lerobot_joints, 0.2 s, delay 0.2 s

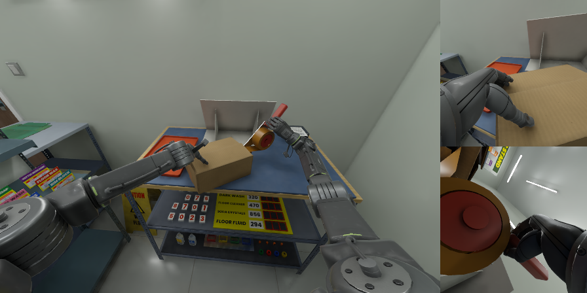R joints 43 48 6 35 -33 68 19, 622 -580 1053, 99 -11 10, 2 79 62, 16, tips 13 23 105, 19 52 105, 4 52 105, -10 51 102, -22 50 91. L joints 88 -1 -91 73 41 -54 108, 611 -201 990, 16 -58 -80, -99 -12 -11, 81, tips 18 7 104, 18 -90 104, 2 -89 105, -10 -95 100, -24 -88 86. Torso joints 675. Base. Head -28 33. Camera 132 -46 1366, 74 -39 -55, -47 -88 0
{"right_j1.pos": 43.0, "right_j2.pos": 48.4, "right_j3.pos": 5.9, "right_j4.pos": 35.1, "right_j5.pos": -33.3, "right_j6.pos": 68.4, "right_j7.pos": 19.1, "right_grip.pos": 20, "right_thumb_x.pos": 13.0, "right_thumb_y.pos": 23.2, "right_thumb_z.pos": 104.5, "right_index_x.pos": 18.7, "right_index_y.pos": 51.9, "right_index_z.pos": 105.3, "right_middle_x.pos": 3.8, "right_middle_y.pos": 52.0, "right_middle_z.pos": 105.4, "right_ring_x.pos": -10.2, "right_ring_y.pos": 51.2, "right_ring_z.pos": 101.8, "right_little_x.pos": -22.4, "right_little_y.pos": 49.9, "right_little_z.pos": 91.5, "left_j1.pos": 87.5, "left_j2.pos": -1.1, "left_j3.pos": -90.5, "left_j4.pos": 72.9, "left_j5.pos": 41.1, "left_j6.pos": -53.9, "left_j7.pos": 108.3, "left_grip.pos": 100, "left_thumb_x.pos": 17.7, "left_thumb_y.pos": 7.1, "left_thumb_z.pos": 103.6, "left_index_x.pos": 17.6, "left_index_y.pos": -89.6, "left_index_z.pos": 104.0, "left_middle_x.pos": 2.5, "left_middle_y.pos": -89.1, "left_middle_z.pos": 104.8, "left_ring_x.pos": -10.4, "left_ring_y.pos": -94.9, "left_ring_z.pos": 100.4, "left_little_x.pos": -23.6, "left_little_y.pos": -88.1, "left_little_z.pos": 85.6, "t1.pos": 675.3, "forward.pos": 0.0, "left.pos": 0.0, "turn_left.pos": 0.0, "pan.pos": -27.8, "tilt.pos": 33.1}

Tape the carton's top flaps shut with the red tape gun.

{"right_j1.pos": 43.1, "right_j2.pos": 49.4, "right_j3.pos": 2.3, "right_j4.pos": 34.9, "right_j5.pos": -29.3, "right_j6.pos": 67.8, "right_j7.pos": 18.1, "right_grip.pos": 1, "right_thumb_x.pos": 14.3, "right_thumb_y.pos": 60.2, "right_thumb_z.pos": 85.5, "right_index_x.pos": 17.3, "right_index_y.pos": 37.0, "right_index_z.pos": 99.3, "right_middle_x.pos": 3.9, "right_middle_y.pos": 46.3, "right_middle_z.pos": 103.5, "right_ring_x.pos": -9.9, "right_ring_y.pos": 46.8, "right_ring_z.pos": 100.6, "right_little_x.pos": -21.4, "right_little_y.pos": 45.2, "right_little_z.pos": 89.8, "left_j1.pos": 87.0, "left_j2.pos": -1.2, "left_j3.pos": -90.9, "left_j4.pos": 72.8, "left_j5.pos": 40.7, "left_j6.pos": -53.7, "left_j7.pos": 108.5, "left_grip.pos": 100, "left_thumb_x.pos": 0.3, "left_thumb_y.pos": 4.0, "left_thumb_z.pos": 102.5, "left_index_x.pos": 17.8, "left_index_y.pos": -89.5, "left_index_z.pos": 103.9, "left_middle_x.pos": 3.7, "left_middle_y.pos": -89.4, "left_middle_z.pos": 105.3, "left_ring_x.pos": -14.2, "left_ring_y.pos": -79.1, "left_ring_z.pos": 104.2, "left_little_x.pos": -23.9, "left_little_y.pos": -88.1, "left_little_z.pos": 85.4, "t1.pos": 676.2, "forward.pos": 0.0, "left.pos": 0.1, "turn_left.pos": 0.0, "pan.pos": -27.7, "tilt.pos": 33.2}
